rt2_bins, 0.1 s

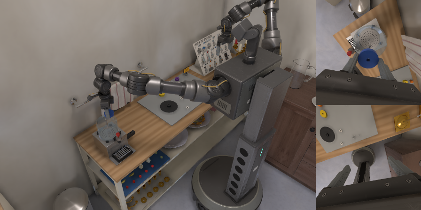R 372 -200 1176, 0 0 -100, 0 -100 0, 110. L 488 663 1044, 0 0 -100, 81 -58 0, 57. Base. Camera -608 1101 2094, 60 -44 -66, -62 -79 -4

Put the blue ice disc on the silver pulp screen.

0 128 128 128 128 128 128 0 131 133 125 128 128 128 135 128 128 128
